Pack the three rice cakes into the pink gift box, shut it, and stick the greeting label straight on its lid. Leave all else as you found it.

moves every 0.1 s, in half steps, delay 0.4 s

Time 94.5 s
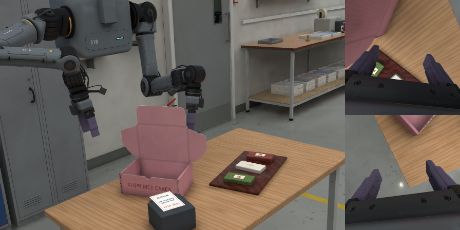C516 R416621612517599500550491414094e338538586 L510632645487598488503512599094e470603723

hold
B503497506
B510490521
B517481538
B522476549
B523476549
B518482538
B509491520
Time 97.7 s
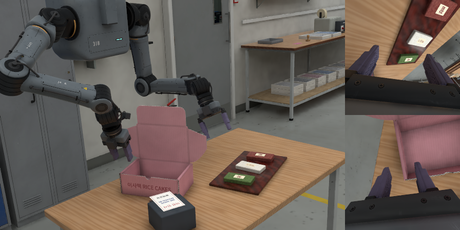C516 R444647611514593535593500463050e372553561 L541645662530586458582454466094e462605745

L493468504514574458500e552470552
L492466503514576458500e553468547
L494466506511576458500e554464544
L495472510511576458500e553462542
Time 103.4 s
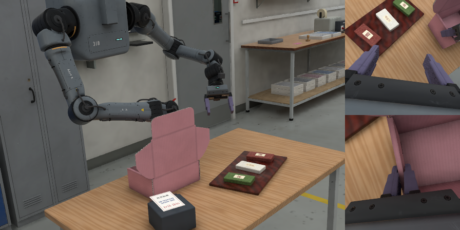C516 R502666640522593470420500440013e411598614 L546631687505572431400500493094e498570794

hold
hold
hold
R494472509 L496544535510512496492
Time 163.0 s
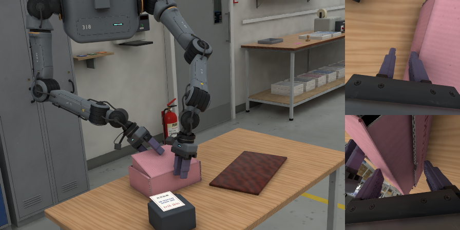C516 R475657633566574487452554569085e360589673 L497664599479597485440500580030e523560674

R495478510 L502438499
R487456517 L501442502
R485444521 L500464500500500500500
R487446517
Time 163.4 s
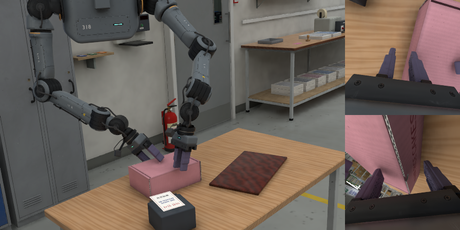C516 R474664634566574487452554569085e361590675 L498654599480597485440500580030e528557676

R493468511 L500500500
R498490504 L500500500
hold
hold
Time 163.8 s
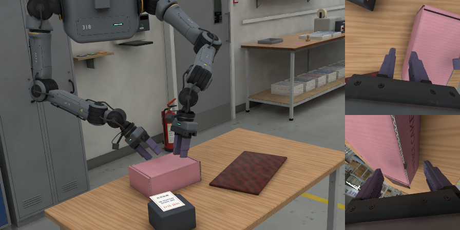C516 R472656638566574488452554569085e356590677 L498643599480597484439500579030e533554677

hold
hold
R502500499
L501500502
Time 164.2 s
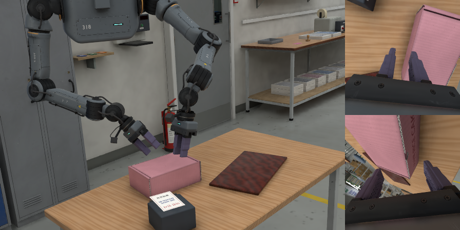C516 R471651639565575488452554569085e354590678 L498643599480597484439500579030e533554677

hold
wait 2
R496474453486500490460 L516462495497504495497
R493450407473500479460 L529422493495508489500
R492440387468500475460 L514402496502506485500
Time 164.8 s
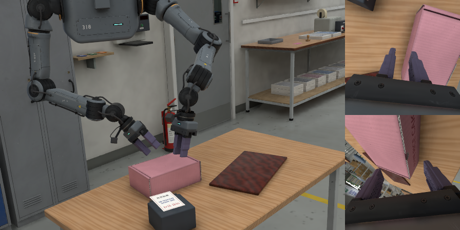C516 R471652639566575488452554569085e354590678 L498643599480597484439500579030e534554677

R493442391468500475500 L491402508514504484500e503446456
R490444398467500478500 L475406513521502484500e491430437
R491444399469500477461 L475410513522502486500e490402428
R491442399469500477500 L479412511515498493500e502392447
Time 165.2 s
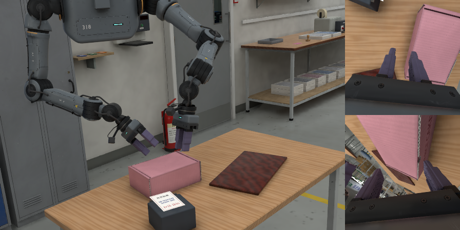C516 R471646629571568480456564563085e351589675 L501634599483597483441504581030e537550678

R491442399469500477500 L490412506506494501500e515410479
R491440397468500475500 L502442496492494517500e539442520
R489440396466500476500 L515478483478492528500e559480560
R488440399466500476500 L516496488482494523500e546500554
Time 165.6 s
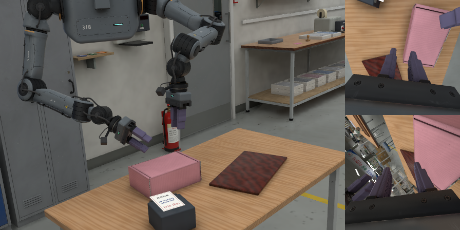C516 R469634606581548467469584545045e347587667 L497614601494600495444501583027e537535666

R488442403469500477500 Le518504524
R491460430479500485500 L498500497498500504500
R496482472491500494500
L502502503
